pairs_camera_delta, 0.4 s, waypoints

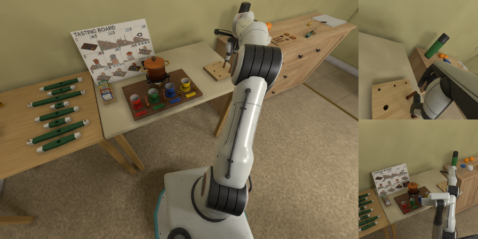R 313 -402 920, 1 54 84, 32 -80 51, 11, tips 24 44 155, 25 90 157, 9 62 105, -14 57 94, -30 55 85. Base. Camera 614, 0 -57 -82

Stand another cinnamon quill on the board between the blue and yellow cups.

position x=-2 y=+26 z=+35 rotation rx=-0.1 ry=+0.3 rz=+0.4 grip=+1 thumb thumb_x=+0 thumb_y=+1 thumb_z=+0 index index_x=+0 index_y=-1 index_z=+0 middle middle_x=+0 middle_y=+0 middle_z=+0 ring ring_x=+0 ring_y=+0 ring_z=+0 little little_x=+1 little_y=+0 little_z=-1 | base forward=+0 left=+0 turn_left=+0.0
